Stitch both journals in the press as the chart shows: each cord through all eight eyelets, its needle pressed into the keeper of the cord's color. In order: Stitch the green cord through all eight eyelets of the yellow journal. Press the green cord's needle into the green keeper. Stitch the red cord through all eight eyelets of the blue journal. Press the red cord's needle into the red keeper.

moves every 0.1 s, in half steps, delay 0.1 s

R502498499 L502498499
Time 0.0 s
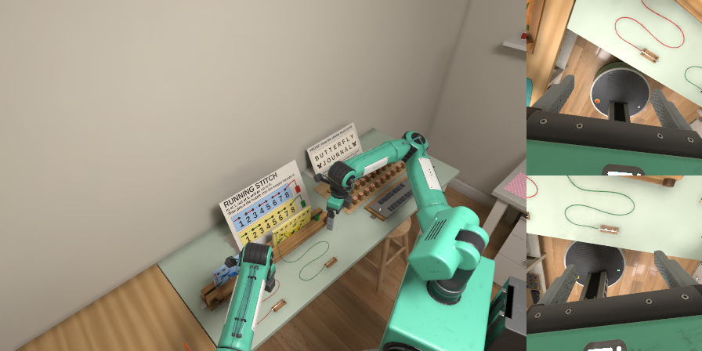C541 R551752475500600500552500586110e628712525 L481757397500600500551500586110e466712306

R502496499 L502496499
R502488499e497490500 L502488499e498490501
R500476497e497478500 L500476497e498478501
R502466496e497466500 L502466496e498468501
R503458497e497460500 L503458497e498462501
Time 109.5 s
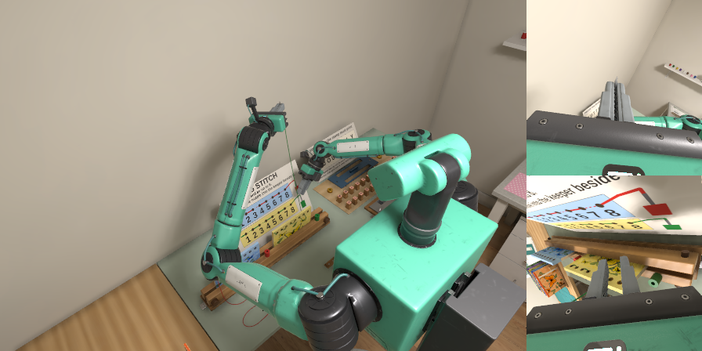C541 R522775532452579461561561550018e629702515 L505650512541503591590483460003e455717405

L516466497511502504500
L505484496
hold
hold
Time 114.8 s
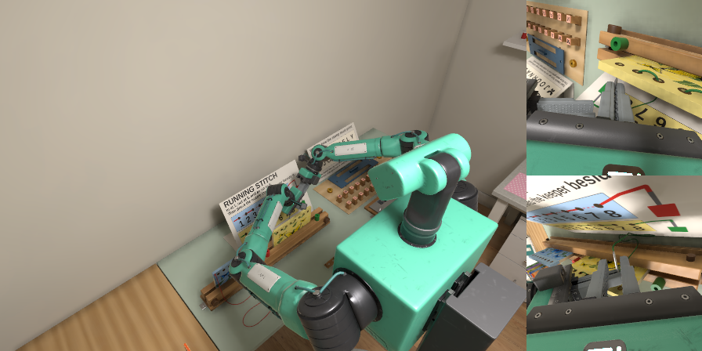C541 R520778531452579461561561550018e627703515 L525785519548579538439561449003e473735409

hold
hold
hold
hold
L500496497
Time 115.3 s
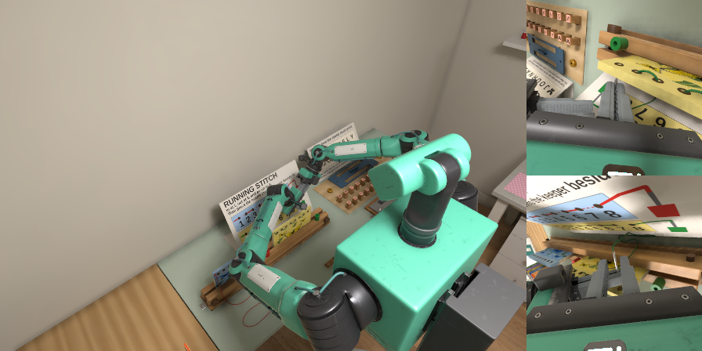C541 R520778531452579461561561550018e627703515 L525785519548579538439561449003e473735408

hold
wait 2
R496506493
R491516487
R487522482
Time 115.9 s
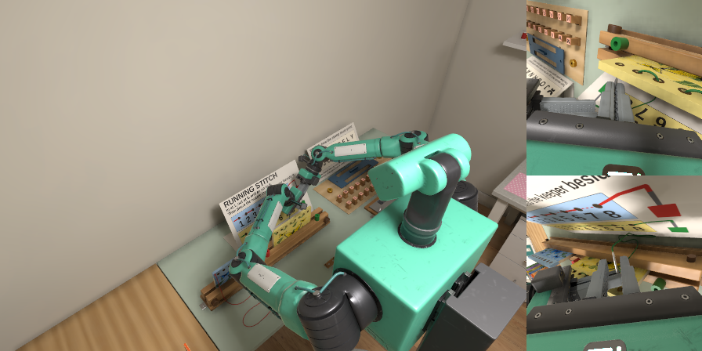C541 R520780530452579461561561550018e627704515 L525785519548579538439561449003e473735409

R487520482502498499500
R490514485
R493506492
R499502496
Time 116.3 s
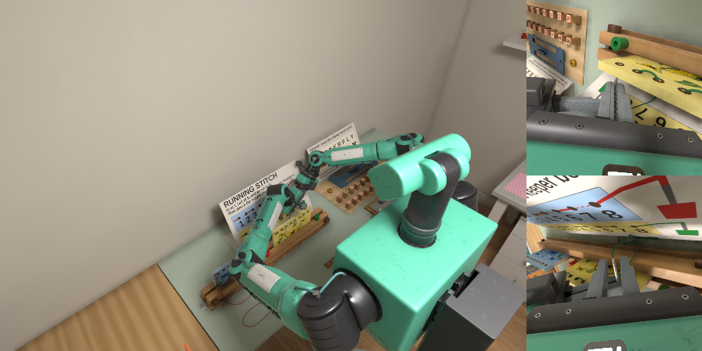C541 R517784527453579461561561551018e624706515 L525785519548579538439561449003e473735409

hold
hold
R499496496500500500482
hold
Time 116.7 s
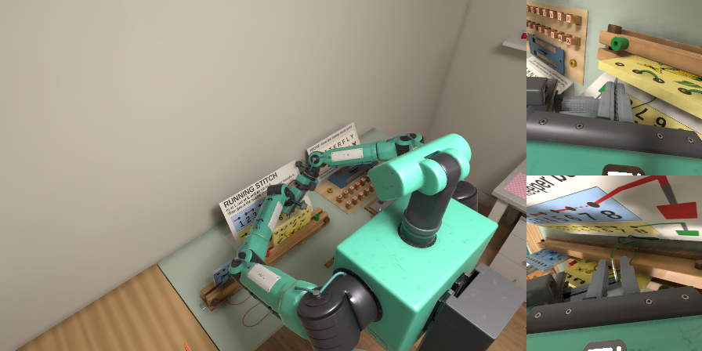C541 R517784527453579461561561551017e623707515 L525785519548579538439561449003e473735409

hold
hold
R500498497 L500498497500500500516
hold
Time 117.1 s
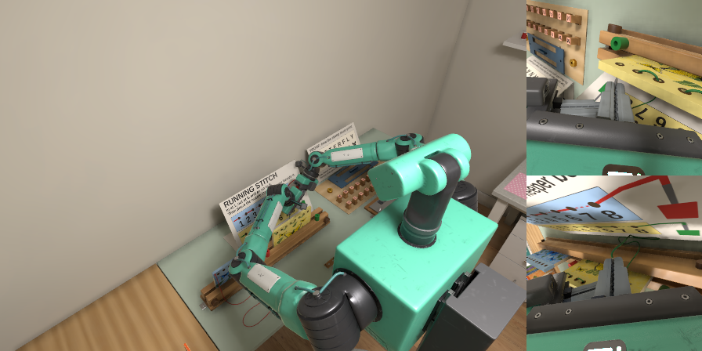C541 R517784527453579461561561550002e623706515 L525785519547579538439561449002e473735408

hold
hold
hold
hold
L492486491
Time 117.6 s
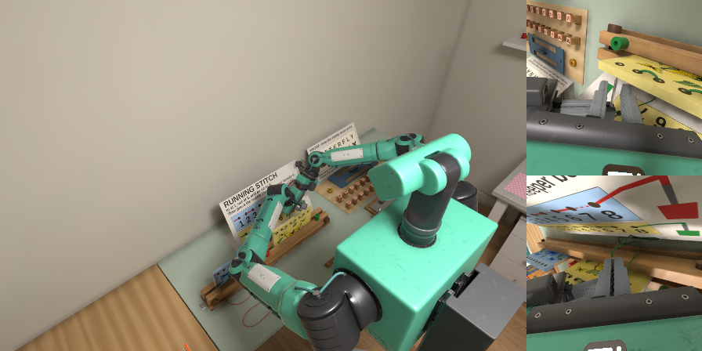C541 R517784527453579461561561550002e623707515 L525785519548579538439561449018e473735409

R502498496 L486472483
R502496493 L475452471502500499500e460484481
R504496489 L476440457
R513496481 L503458442
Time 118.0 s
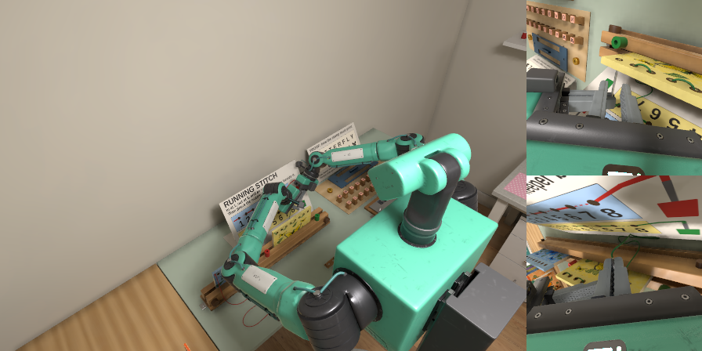C541 R517784527453579461561561550002e624706515 L521778515548579539440562449018e467733406

R523498472 L536486437
R528498468 L551518464500502500500
R526498469 L547538494
R520498475 L537544513
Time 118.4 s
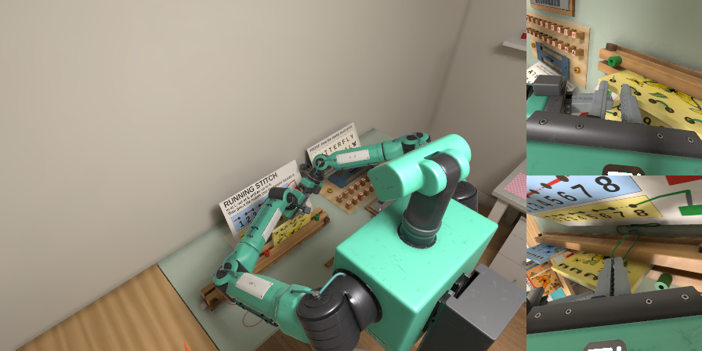C541 R522784521453579461561561551002e629706515 L528777506548579539439562450018e462735400

R514498480 L524540516
R507496483 L515524508
R504496489 L507512502
R502496493
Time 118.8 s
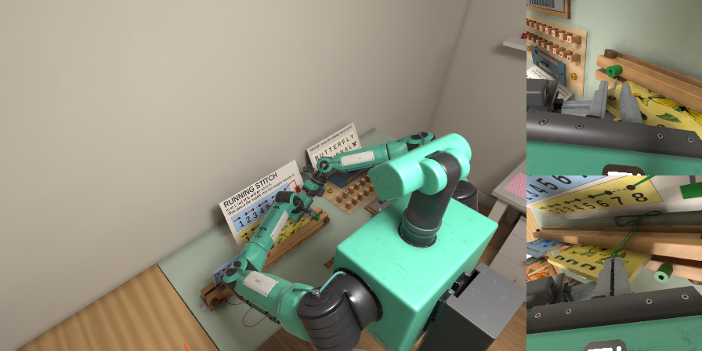C541 R525784518453579461561561550002e633705514 L533785509548579538439562450018e469738402

hold
R502498499
L499498498500500500481
hold
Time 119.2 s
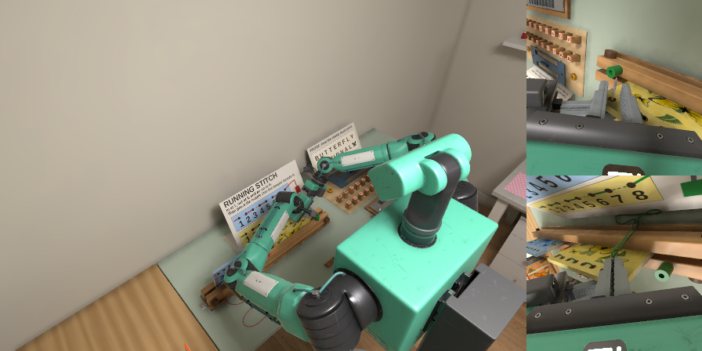C541 R525784517453579461561561550002e634705514 L533785509548579538439562450017e469739403

hold
R500498497 L499496496
hold
hold
R500498497500500500515
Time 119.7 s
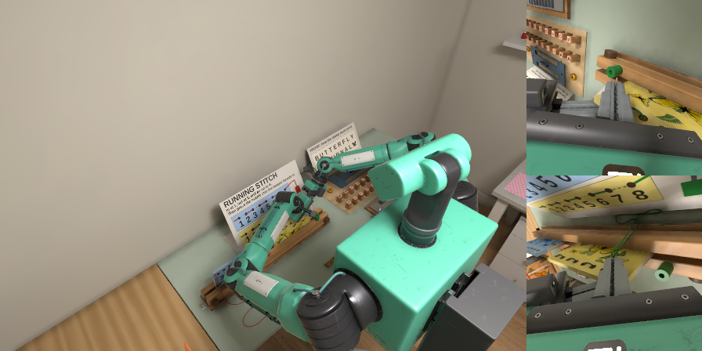C541 R525784517453579461561561550003e634705514 L533785509548579538439562450003e469739403

hold
hold
hold
R502496499 L502498496
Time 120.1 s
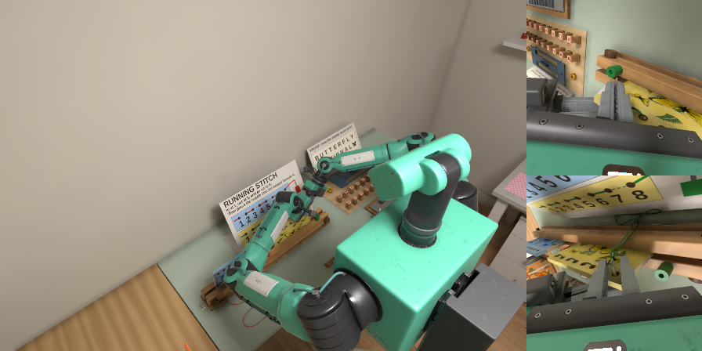C541 R525784517453579461561561550018e634705514 L533785509548579538439562450003e469739403

R505488503 L513498484
R512476508e507486502 L524496469
R522462513e515478503 L535490454500498497500
R527456516 L541478443499496493500
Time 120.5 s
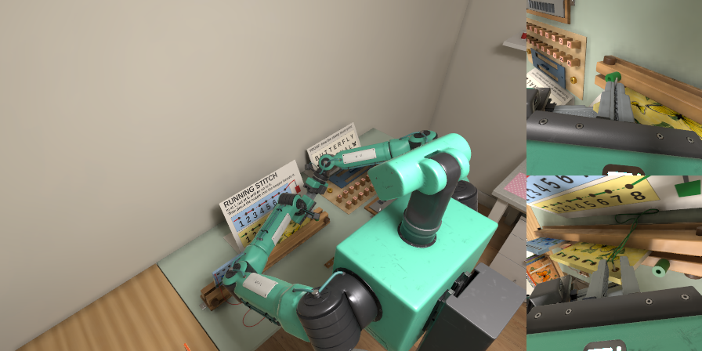C541 R527781519453579461561561550018e635703514 L536785505548579539440562450003e468740401

R526460512 L535450446498492483500
R523468502 L523420456495486473500
R523474499502500499500 L505406466493482467500
R522478495 L491408474494482466500
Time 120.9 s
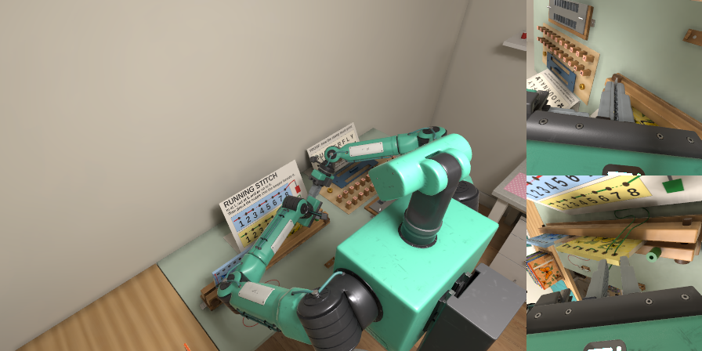C541 R533773521453579461561561550018e641699514 L543772495556572541454568443003e464743394

R522482492503498497500 L472408479495482467500
R521486485505498496500 L457410487495482467500
R521488485505498496500 L448410492495482467500
R521488485503498497500 L445410492495482467500
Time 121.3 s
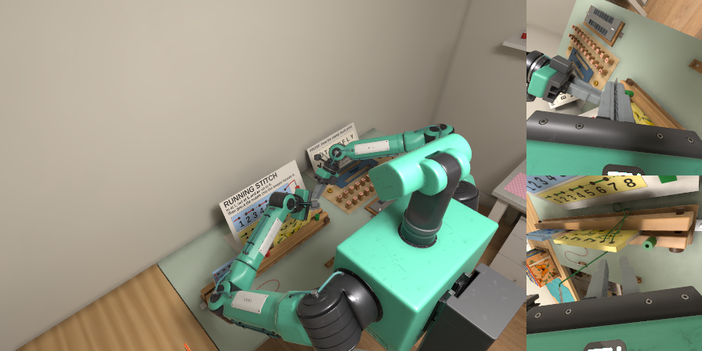C541 R538770519455581463562558552018e646696513 L535752492566558547481574435003e458743387

R523486483503498497500 L445410492495484467500
R524486482505498496500 L444410493495482467500
R523488483505498496500 L449410493495482467500
R523488483505498496500 L452410494495482467500
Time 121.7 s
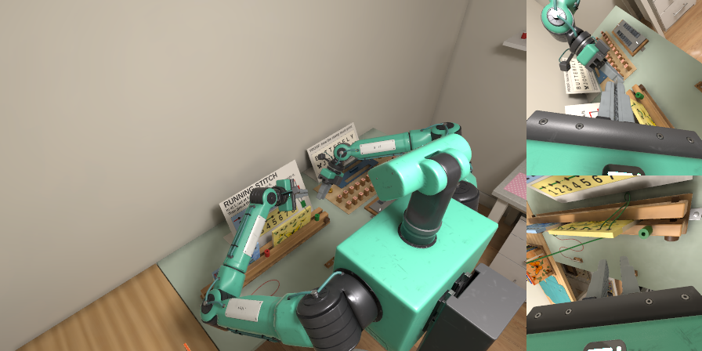C541 R543768516458583464563555555018e651694512 L523732491572544555509572431003e453742380

R523486483505498496500 L459410496495482467500
R524486485506498498500 L465408499495482467500e489490494
R520490483505498496500 L474410501497482469500e492490499
R517492486505498496500 L482408500495482467500e494492505
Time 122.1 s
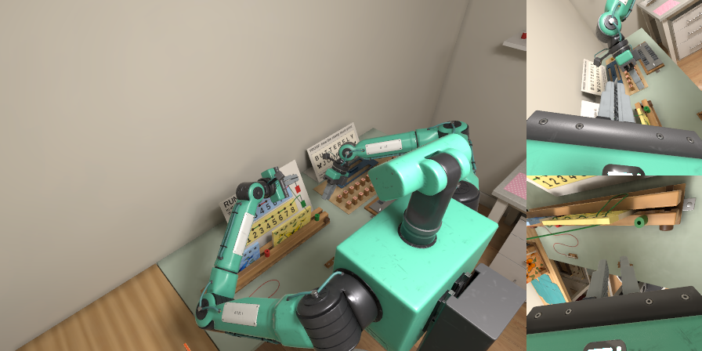C541 R548765513460586467563551558018e656691510 L514713491572528563536563431003e450740377

R508494491e503492500 L489410502495482467500
R503496495 L495408504495482467500
R502500496502498499500 L505406506497482469500
R500502494 L515408508495482467500
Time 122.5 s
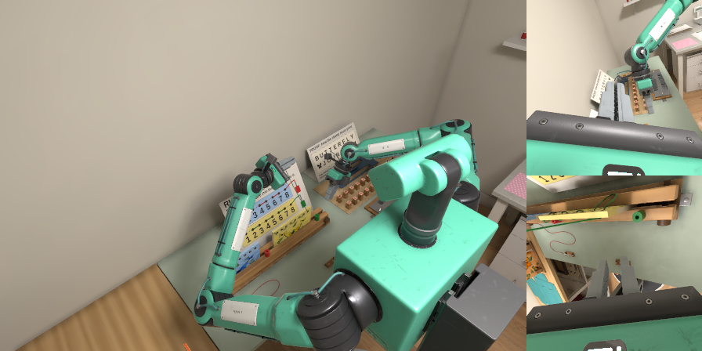C541 R550765512462587468563550559018e658690510 L512693492568514572559549435003e449738380

R499500496502500499500 L525408510495480467500
R499500496502500499500 L532408512495480467500
L536406511495482467500e545496564
R499500496502500499500 L537408513495482467500
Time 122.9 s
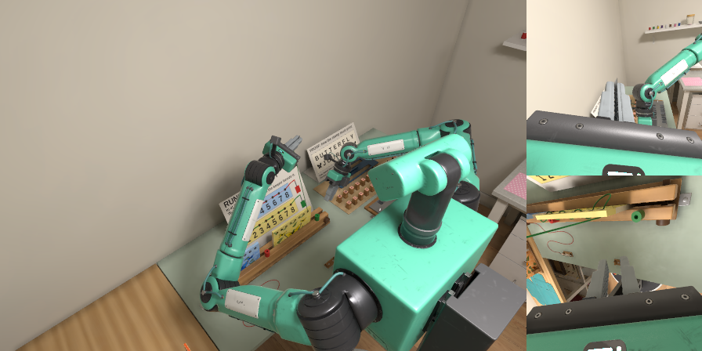C541 R549765512463587469564548560018e657690510 L518673496558501581577529444003e453735389

R499502496 L537408513495480467500
R499500496502498499500 L536412511497482469500
R499500496 L526432506498486476500
L518454503497490484500
